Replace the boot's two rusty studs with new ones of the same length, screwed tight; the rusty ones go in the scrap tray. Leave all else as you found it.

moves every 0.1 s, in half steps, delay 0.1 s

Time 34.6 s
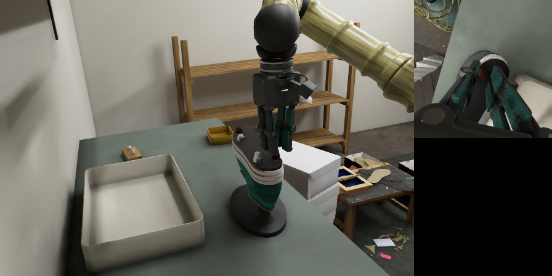C522 R530571420500600500405500470022e564508535

R500500500498610501500e530454489
R500498500498610501500e530454486
R502500499500610500500e530452483
R502498499501610502500e532450479
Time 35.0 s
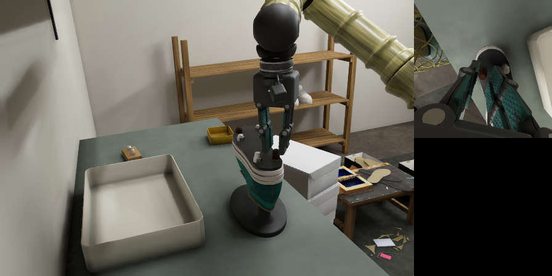C522 R530571421500600500414500551022e570498533

R500498497501612502500
R500500500501614502500e537444472
R500500500500614500500
R500500500500616500500e543442464
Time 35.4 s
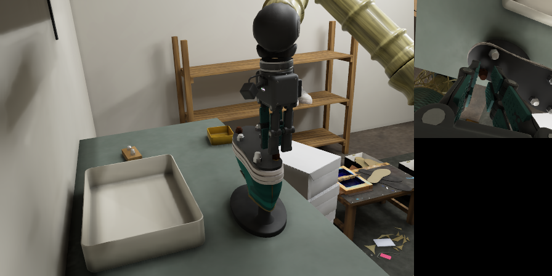C522 R530571420500600500480500598022e577486527

R502498499501616502500e544442459
R502498499501616502500
R500498500501614502500e551438445
R500510500501590502500
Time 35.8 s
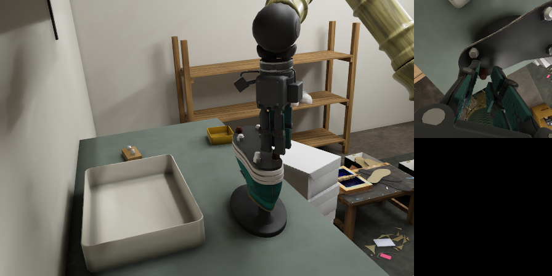C522 R530571420500600500563500578022e587473518

R500524500500552500500
R500528500500524500500
R500520500500508500488
Re494504502
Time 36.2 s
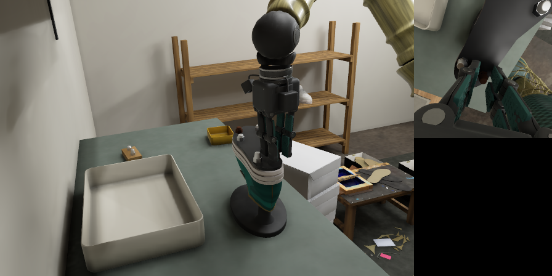C522 R530576421500600500591500541022e591466509

hold
R500500500
hold
R499500498500472500500
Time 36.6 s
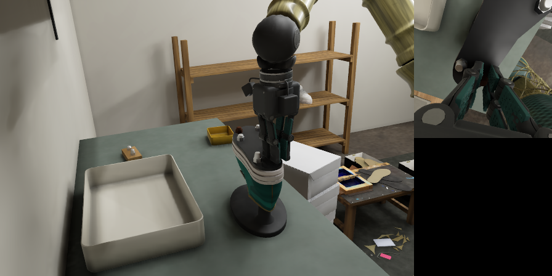C522 R530576420500600500591500541012e591467510

R499500498500434500500e469536538
R499500498500406500500
R499500498499392498500e453562557
R499500498499386498500
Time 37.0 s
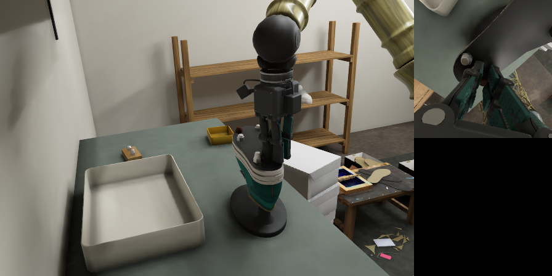C522 R530576420500600500567500574012e586473516

R499500498499386498500e454566548
R499500498499384498500
R499500498499384498500e459564539
R499500498499388498500
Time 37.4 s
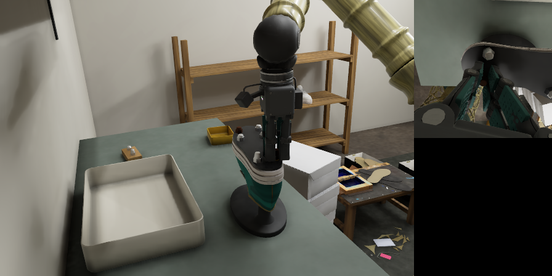C522 R530576420500600501487499599012e576486526

R499500498499390498500e465558529
R499500498499390498500
R499500498499390498500e469554523
R499500498499390498500
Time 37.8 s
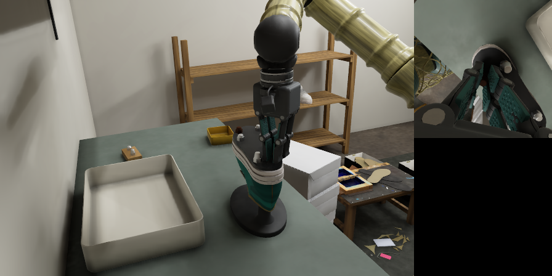C522 R530576420500600501418500557012e569498532

R499500498499392498500e473550517
R499500498499390498500
R499500498499390498500e473550514
R499500498499390498500
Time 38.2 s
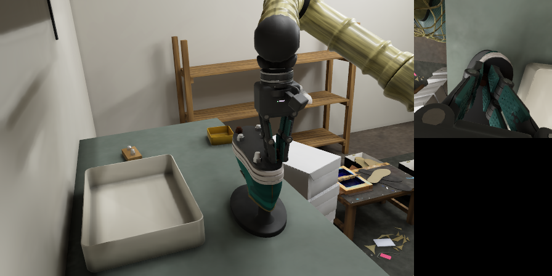C522 R530576421500600501402500478012e563508535

R500500500499392498500e476546509
R500500500499390498500
R500500500499392498500e479546507
R500500500500410500500
